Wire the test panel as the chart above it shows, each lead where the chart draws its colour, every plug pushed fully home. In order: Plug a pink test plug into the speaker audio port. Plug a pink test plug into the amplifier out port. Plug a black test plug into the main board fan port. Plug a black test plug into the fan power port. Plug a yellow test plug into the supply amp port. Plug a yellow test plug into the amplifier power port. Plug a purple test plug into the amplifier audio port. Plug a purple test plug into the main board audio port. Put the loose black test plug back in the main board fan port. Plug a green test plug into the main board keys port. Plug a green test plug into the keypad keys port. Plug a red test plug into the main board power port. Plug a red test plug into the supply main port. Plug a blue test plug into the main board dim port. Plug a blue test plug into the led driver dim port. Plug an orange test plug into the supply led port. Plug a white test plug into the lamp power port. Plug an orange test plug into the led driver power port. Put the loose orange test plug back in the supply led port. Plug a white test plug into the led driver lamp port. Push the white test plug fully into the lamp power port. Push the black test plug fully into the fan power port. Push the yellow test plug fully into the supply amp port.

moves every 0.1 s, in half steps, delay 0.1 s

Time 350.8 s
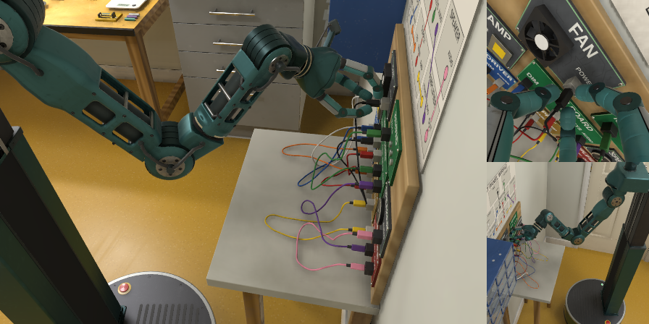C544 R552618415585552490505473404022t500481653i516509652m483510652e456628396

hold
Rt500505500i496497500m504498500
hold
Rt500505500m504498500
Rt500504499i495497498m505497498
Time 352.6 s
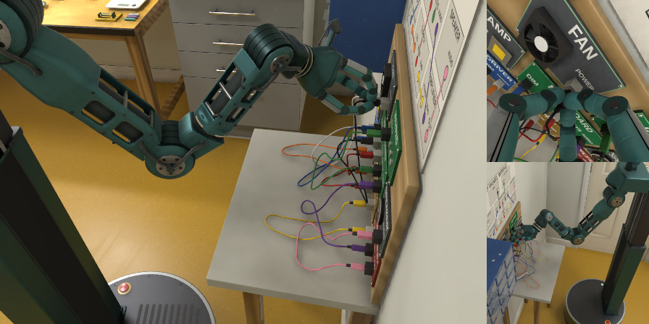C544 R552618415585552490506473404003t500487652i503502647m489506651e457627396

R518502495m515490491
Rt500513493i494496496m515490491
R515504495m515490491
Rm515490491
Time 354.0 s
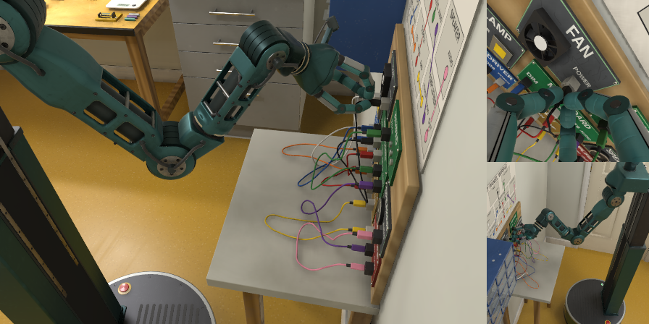C544 R547615415585552490505473404005t500486652i503502647m488507651e455629396

R413490502504500500500t500495500i509505503m497502501
R406504500513500499500i510506504m496502501
R403518493522500495500t500498501i509505504
R409534483529500492500i504503503m499500501
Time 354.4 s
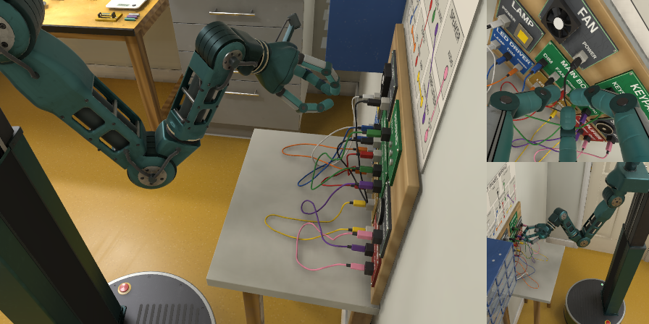C544 R528615415586551495505481402019t500481652i513507650m484509652e441636394

R418550472536500492500t500504499i497498500m505497498
R428562464539500491500t500502500i501500501m501500500
R437572458540500492500t500504501i497498501m503498501
R448580455539500491500t500503501
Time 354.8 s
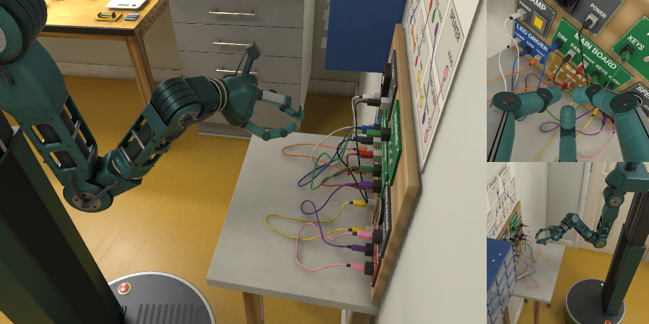C544 R511630407589545510505512401015t500484653i513507652m486508652e408641388

R458588457536502492500t500505500i497498500m503498500
R474592462529502492500t500505500i496498500m505497500
R494592468518502495500t500503499i496498498m504497498
R515590472509500496500t500507496i491495495m510494495
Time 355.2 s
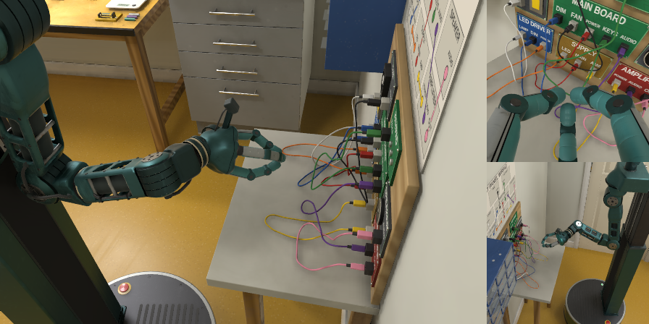C544 R507649400591538517505530405004t500489652i508505652m491505652e393639394

R534582476t500501500i499500500m501499500
R541564481502500501500t500505498i495497497m506497497
R536542487t500509495i489494493m511494493
R523520493t500499501i501501501m499501501
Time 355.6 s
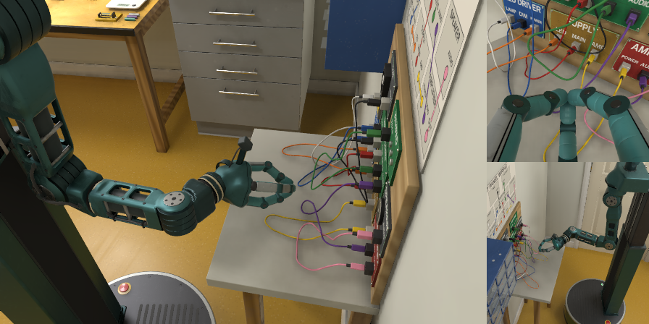C544 R514661396591537518506532405000t500492651i506504650m493504651e400640392

R508506498t500502499i497498498m503498498
Rt500507497i491495495m510494495
R500500500t500499501i501501501m499501501
Ri502501502
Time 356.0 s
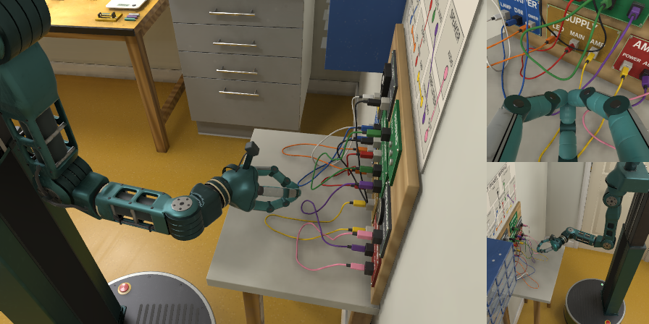C544 R515661396591538518506531405000t500492652i507504651m493504651e402641392

R506500499
R514502497
R525502494
R540502490
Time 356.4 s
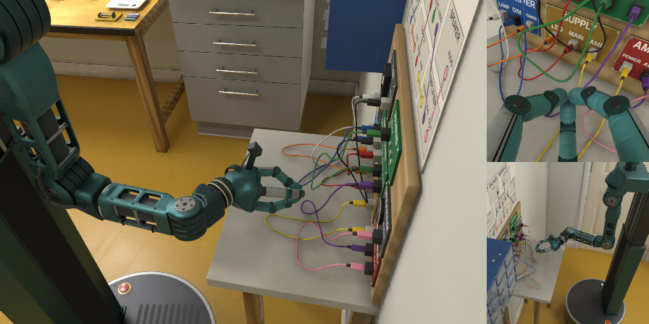C544 R518662395591538518506531405003t500490653i509505653m492505652e404641391

R548502488
R551502490
R552500493t500499500i501501500m499501500
R549500493
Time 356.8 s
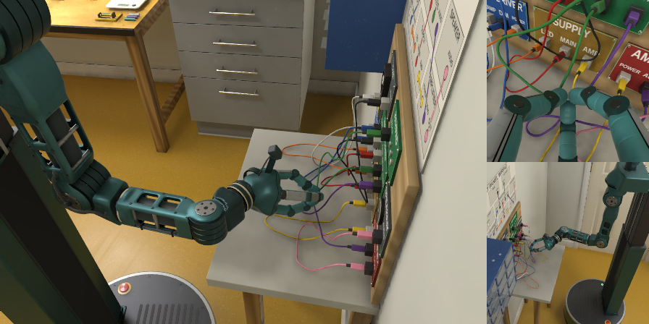C544 R528662393591538518506531405004t500490653i509505653m491505652e414641387

R545502493t500495500i505503500m495503500
R540502490i504502500
R535502489t500495500i504502500
R534504488t500495500i504503500m496502500
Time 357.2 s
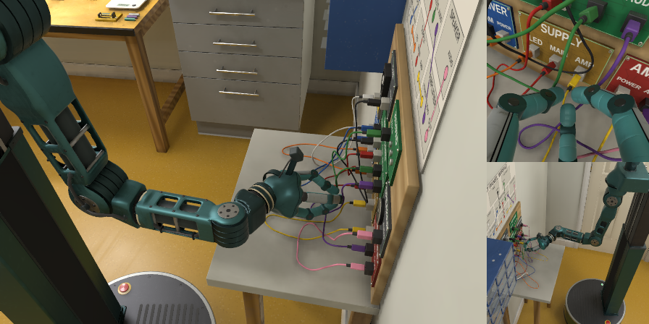C544 R537663391591538518506531405013t500485653i512507652m487507652e423640384

R531508491i504502500m496502500
R531508496
R529510499
R524510503i501501500
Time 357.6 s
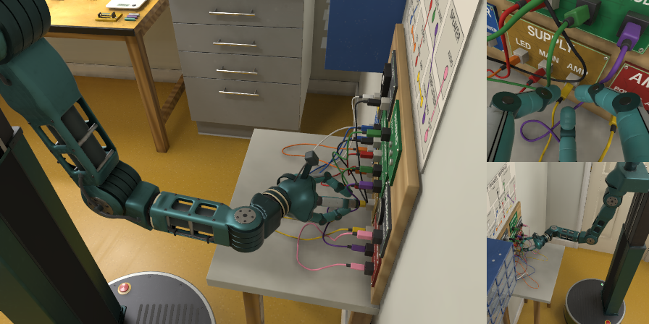C544 R544664390591537518506531405021t500482653i516509652m484509652e430639382

R517510503
R511508502
R506506502
hold
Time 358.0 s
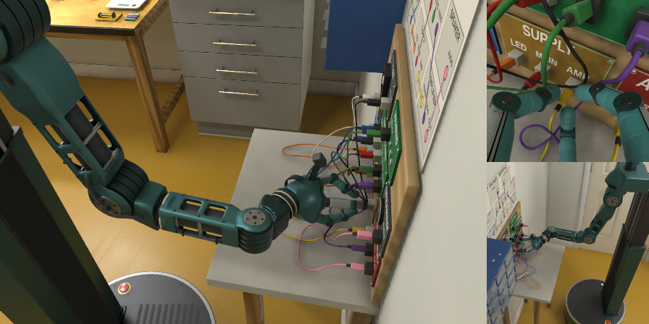C544 R546666391591537518506531405021t500481653i516509652m484509652e432638382

hold
Ri501500501
Rm500500501
Rt500505500i496498501m503498501
Ri495497500
Rt500502499i497499499m502499499
Rt500507497i491495495m510494495
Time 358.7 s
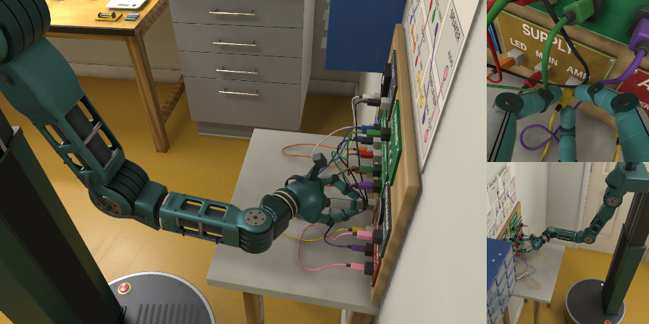C544 R546666391591538518505531405016t500484653i513508653m485509653e432638382

Rt500513494i486492492m516491491
Rt500516493i483490490m519489489
Ri488493493
Rt500511495i494497497m515492492
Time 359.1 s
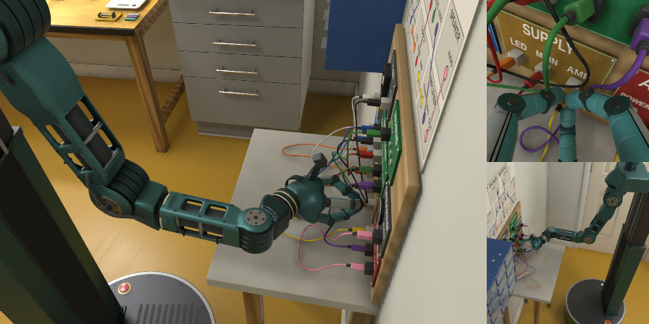C544 R546666391591538518506531405004t500487652i503502647m488507652e433638382

Rt500509496i497499499m512493494
hold
Rt500511494i495497497m514492492
Rt500513494i494496496m516491491
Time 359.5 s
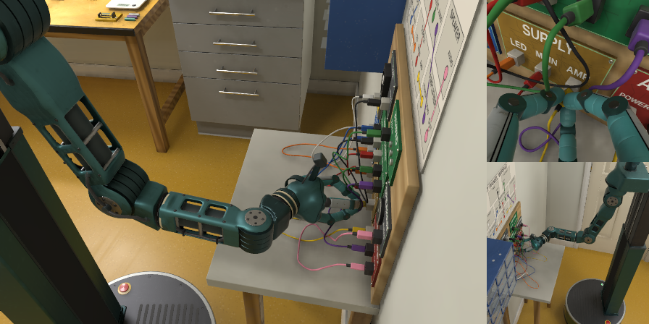C544 R546666391591538518506531405004t500487652i503502648m488507652e432638382

Rt500512494i495497497m514492492
Rt500511495i496498498
R506500499t500512494i494497496m515491491
R508500498t500511495i496498498m514492493
R513500499t500512494i495497497m515491491
